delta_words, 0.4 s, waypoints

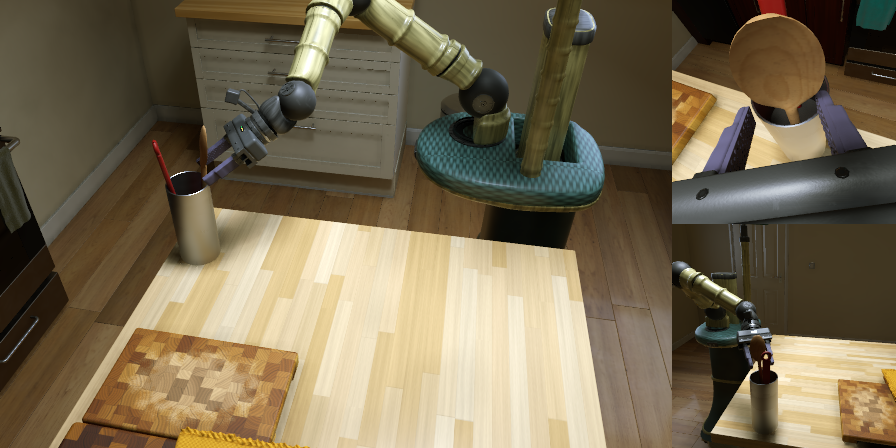R -261 664 997, -80 51 -30, -35 -1 94, 56. Camera 874, -1 63 78, 100 1 0

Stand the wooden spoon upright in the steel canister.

R right 28 up 23 away 13 tipaway 0 open 10
